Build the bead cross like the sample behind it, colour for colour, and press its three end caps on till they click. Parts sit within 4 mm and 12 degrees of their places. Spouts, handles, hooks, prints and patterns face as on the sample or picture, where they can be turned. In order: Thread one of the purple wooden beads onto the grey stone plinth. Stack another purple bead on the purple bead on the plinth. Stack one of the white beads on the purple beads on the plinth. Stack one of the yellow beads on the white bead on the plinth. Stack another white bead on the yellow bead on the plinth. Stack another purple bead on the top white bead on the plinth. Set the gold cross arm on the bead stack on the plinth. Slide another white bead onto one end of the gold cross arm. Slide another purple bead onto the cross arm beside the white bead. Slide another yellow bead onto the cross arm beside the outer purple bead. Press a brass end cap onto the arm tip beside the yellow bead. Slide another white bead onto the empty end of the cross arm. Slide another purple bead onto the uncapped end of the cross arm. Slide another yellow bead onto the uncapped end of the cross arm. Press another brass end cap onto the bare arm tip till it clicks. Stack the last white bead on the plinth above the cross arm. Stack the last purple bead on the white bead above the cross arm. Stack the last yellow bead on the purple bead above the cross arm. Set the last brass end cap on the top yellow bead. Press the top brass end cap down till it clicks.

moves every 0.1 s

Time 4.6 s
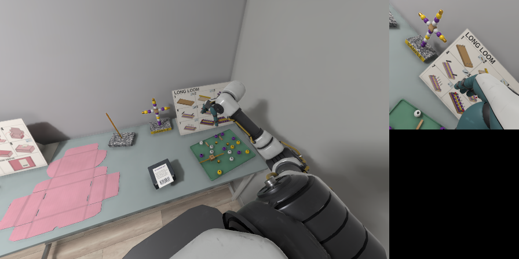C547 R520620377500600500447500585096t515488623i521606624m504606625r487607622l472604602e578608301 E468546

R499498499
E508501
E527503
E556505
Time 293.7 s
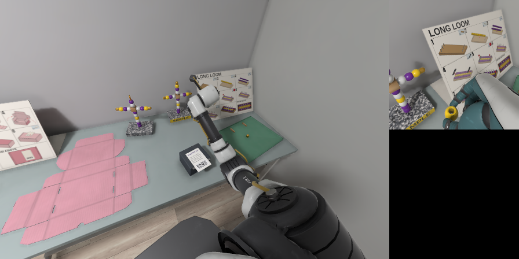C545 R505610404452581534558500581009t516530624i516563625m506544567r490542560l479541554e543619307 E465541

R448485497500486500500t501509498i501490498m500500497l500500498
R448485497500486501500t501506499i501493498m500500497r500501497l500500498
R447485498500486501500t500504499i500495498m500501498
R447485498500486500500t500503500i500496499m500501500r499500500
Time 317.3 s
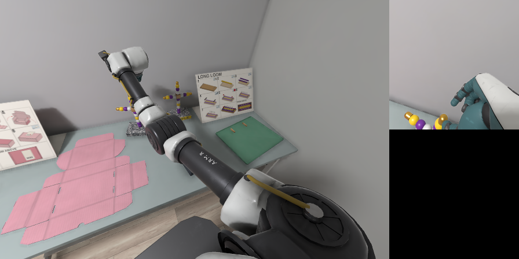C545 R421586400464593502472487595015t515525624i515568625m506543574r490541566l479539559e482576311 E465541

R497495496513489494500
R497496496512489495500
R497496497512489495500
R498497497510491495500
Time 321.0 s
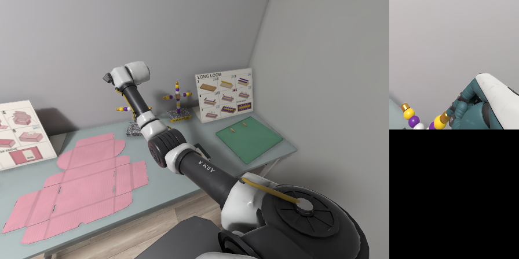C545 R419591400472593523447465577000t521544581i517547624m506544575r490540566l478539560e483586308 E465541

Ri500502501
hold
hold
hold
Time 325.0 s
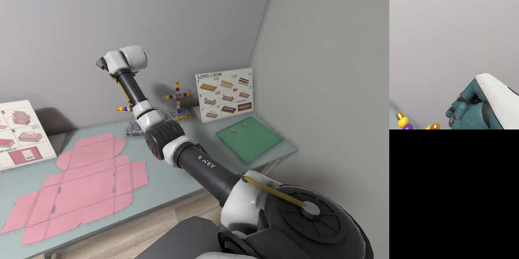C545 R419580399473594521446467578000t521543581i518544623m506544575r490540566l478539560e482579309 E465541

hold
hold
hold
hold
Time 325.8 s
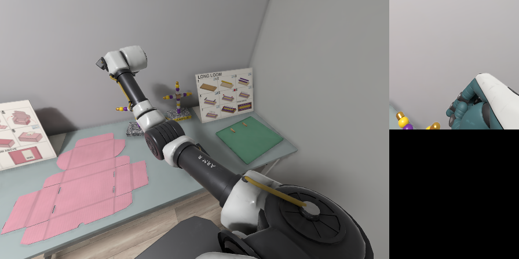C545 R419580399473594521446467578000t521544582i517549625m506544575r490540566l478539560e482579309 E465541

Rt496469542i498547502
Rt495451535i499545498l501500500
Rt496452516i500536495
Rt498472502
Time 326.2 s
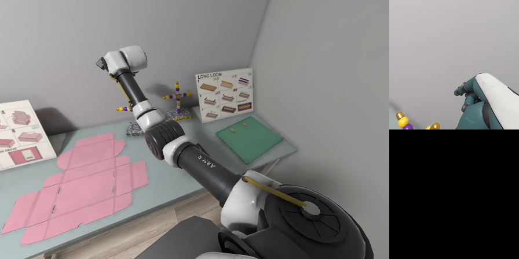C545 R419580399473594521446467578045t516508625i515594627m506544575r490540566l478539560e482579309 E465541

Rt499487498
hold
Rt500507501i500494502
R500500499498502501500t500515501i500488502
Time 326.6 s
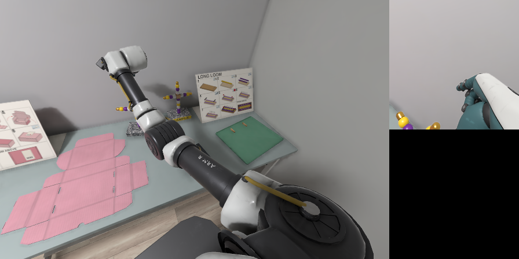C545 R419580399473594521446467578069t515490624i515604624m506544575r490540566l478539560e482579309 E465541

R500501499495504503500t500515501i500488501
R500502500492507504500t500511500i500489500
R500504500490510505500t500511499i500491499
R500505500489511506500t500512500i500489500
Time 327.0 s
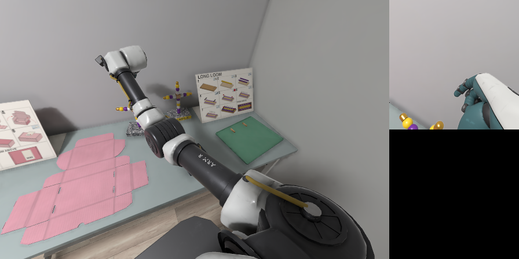C545 R419582400470594514456474586044t515507625i515589626m506544575r490540566l478539560e482577310 E465541

R500504500489511506500t500512500i500489500
R501504500489512506500t500511500i500488500
R501505499488512506500t500501500i500497500
R500505499488511506500t501511498i501487498m500500498r500500498l501501498
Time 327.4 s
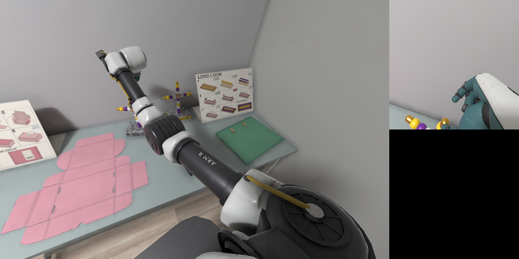C545 R419585400462593503474486596025t515520624i515576625m506544574r490540566l478539560e482574311 E465541

R500504500489510506500t500502500i500495500m500499500r501500500l501500500
R501505499491509505500m500500501
R501506499493507504500t501509498i501491498m500500499r500500499l500500499
R500510498496504502500t500499500i500501500m500501500r499500500l500500501
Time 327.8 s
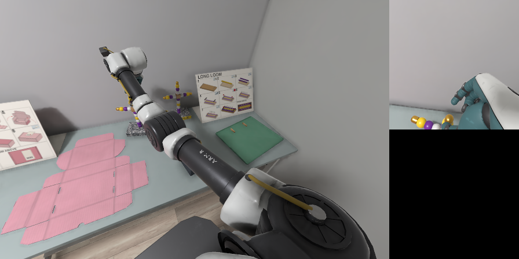C545 R419588400455589495488499599017t515524624i516569625m506543574r491540566l479539559e482572312 E465541

R500513498
R500514498i499506501m500500501r500500501l500500501
R500512498
R500506498
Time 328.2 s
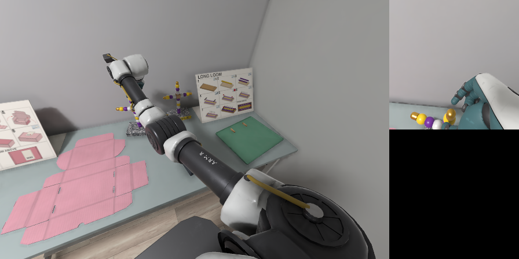C545 R419594400455589495489500599020t515523624i516571625m506544574r490540566l479539560e483575311 E465541

R500501498
hold
hold
R500499499t500506500i500495500
Rt500501500i500498500
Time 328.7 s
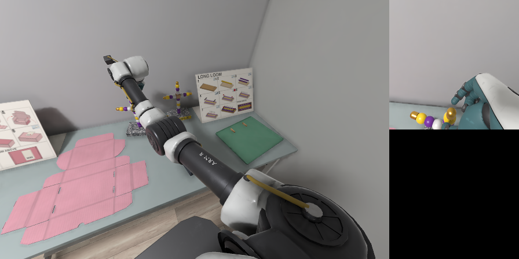C545 R419595400455589495489500599019t515523624i515571625m506544574r490540566l479539560e483576311 E465541

Rt500506499i500495499m500500499r500500499l500500499
Rt500504500i500496500m500500501r500500501l501500500
Rt500503500m500500501r500500501
Rt500502501m500500501
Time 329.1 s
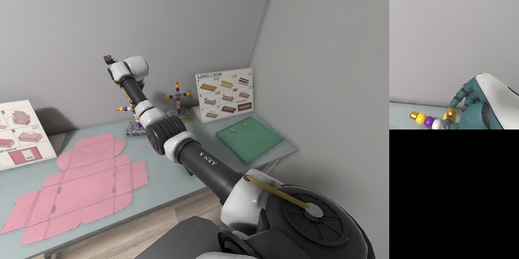C545 R419595400455589495489500599011t515528624i516566625m506543574r490540566l479539560e483576311 E465541

Rt500503500i500496500
R500499498t500503500
Rt500501500i500498500r500500499
Rt500504499i500497499m500500499l500500499
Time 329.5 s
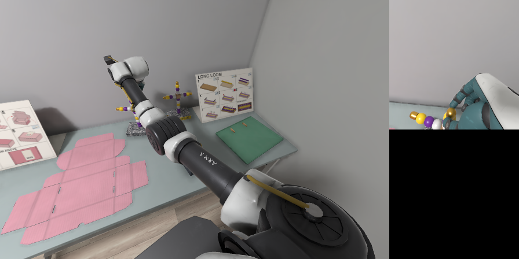C545 R419595400455589495489500599007t515530624i516563625m506543575r490540567l479539560e483576311 E465541

Rt501508498i501493498m500500497r500500497l500500498
Rt501511497i501490497r500500497l500500497
Rm500500497r500500497
R501496498m500500497r500500497l501500497
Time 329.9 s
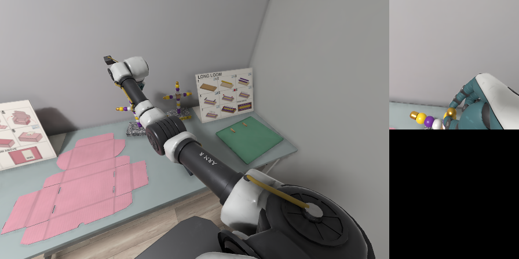C545 R419595400455589495489500599004t516532624i516560624m506544572r490540563l479539557e483576311 E465541

R501494498m500500497r500500497
Rt500510497m500500497r500500497l501501498
Rm500500497r500500497l500500498
hold
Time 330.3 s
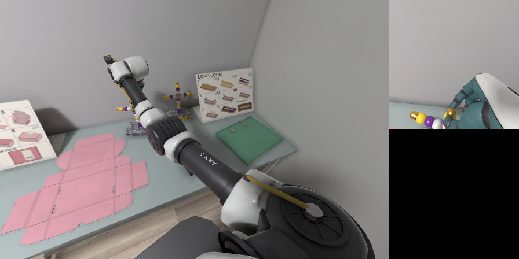C545 R419595400455589495489500599004t515533624i516560625m506544568r490540560l479539554e483576311 E465541

Rt501510497i501491497m500500497r500501497l500500498
Rt501508498i501493498r500501498
Rt500503499i500498499m500500501r500500501l500501500
R501495498t500499500i500501500l500500501
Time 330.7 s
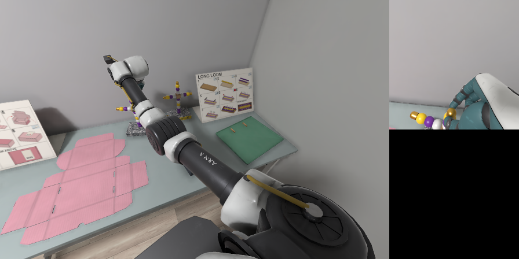C545 R419595400455589495489500599005t515532624i516561625m507544566r491540558l479540552e483576311 E465541

Rt500497500i500503500
Rt500495500i500505500
Rt500486500i499514500m500500502r500500502l500500502
Ri499513501r499500503
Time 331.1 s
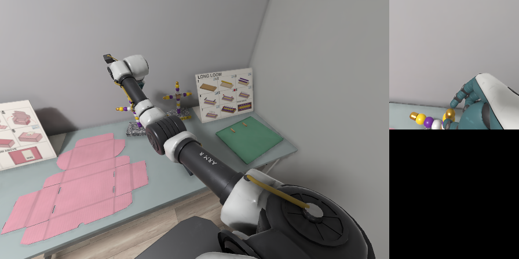C545 R419594400455589495489500599014t515526624i515567625m507544568r491540560l479539554e483575311 E465541

Rm500500502r500500504l500501504
Rm500500505r500501503l500500503
Rr500501503
Rr500500502l500500502
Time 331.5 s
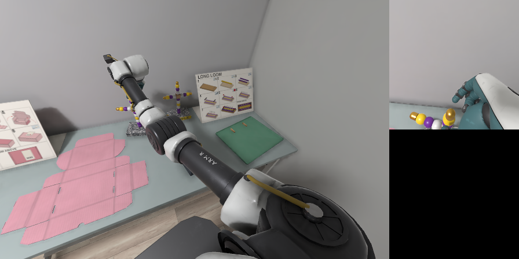C545 R419594400455589495489500599027t515518624i515576626m507543572r491540564l478540557e483575311 E465541

Rr500500502
R500497498l500500501
R504489499
R510478499l501499501
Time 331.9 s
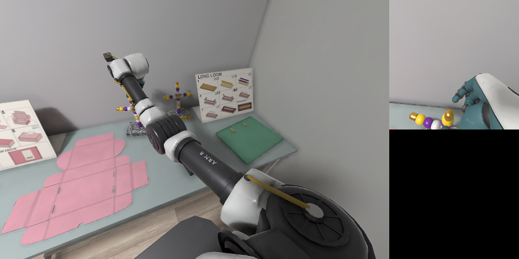C545 R420593400455589495489500599028t515517624i515576626m507544574r490540566l478540559e483575311 E465541

R517465500
R521457500
R522454501
R521457500
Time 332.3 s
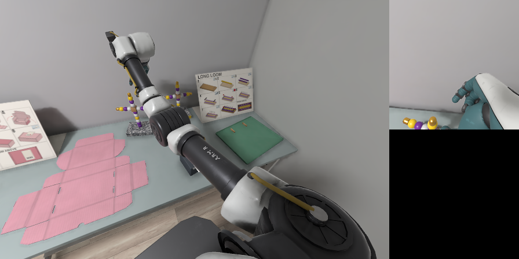C545 R429574401455589495489500599028t515517624i515576626m507544574r491540566l479539560e485570315 E465541

R517465500
R511476499
R505487499
R501495498
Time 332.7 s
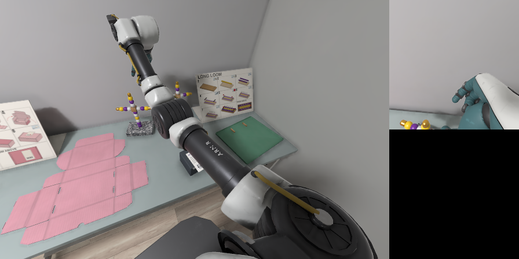C545 R433566402455589495489500599028t515517624i515576626m507544574r491540566l479539560e487565317 E465541

hold
R500498498
hold
hold
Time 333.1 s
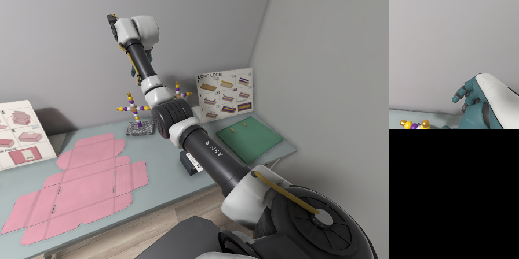C545 R433566402455589495489500599028t515517624i515576626m507544574r491540566l479539560e487565317 E465541

hold
hold
hold
hold
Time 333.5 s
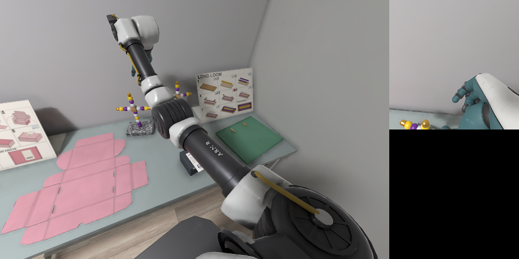C545 R433566402455589495489500599028t515517624i515576626m507544574r491540566l479539560e487565317 E465541

done
